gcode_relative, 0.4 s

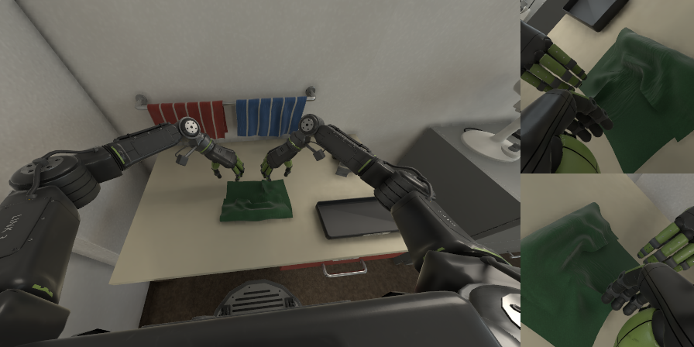R 507 -115 837, 0 -1 -100, -18 98 -1, 54, tips 15 12 125, 21 81 126, 4 81 126, -12 82 122, -28 84 109. L 521 73 840, 1 -1 -100, 22 98 0, 53, tips 15 -13 125, 21 -81 125, 4 -81 125, -13 -82 122, -27 -84 110. Base. Head -6 50. Camera 101 -8 1358, 63 -6 -77, -10 -100 0

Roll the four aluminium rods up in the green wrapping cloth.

T1 G91 G1 X2.9 Y-3.2 Z-2.7 A1.0 B-0.1 C3.3 S53.8
T2 G91 G1 X2.9 Y-8.7 Z-2.7 A0.3 B-0.3 C-1.7 S53.6
